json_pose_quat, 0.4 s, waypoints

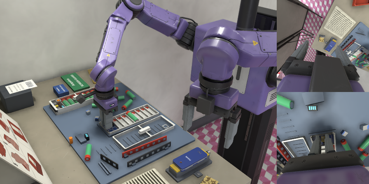R 534 -190 835, 0 0 -100, -4 -100 0, 17. L 522 256 1067, 0 0 -100, 27 -96 0, 94. Base. Camera 990 600 1505, -52 -68 -51, -80 61 0
{"right": {"position": [0.534, -0.190, 0.835], "rotation": [0.002, -1.000, 0.021, 0.001], "gripper": 0.017}, "left": {"position": [0.522, 0.256, 1.067], "rotation": [0.000, 0.991, 0.137, -0.001], "gripper": 0.094}, "base": [0.000, 0.000, 0.000]}

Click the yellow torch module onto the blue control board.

{"right": {"position": [0.530, -0.190, 0.847], "gripper": 0.000}, "left": {"rotation": [-0.002, 0.991, 0.133, 0.001]}, "base": [0.000, 0.000, -0.001]}
